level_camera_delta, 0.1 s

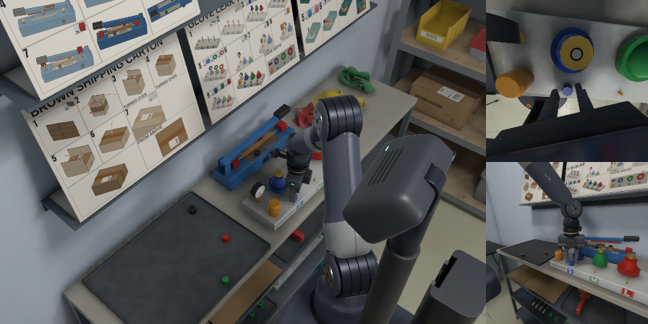R 170 1209 1055, 0 100 0, 34 0 94, 33. Base. Camera 2114, 0 71 70, 100 0 0

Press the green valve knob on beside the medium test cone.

R500500500500500500500 B500500500
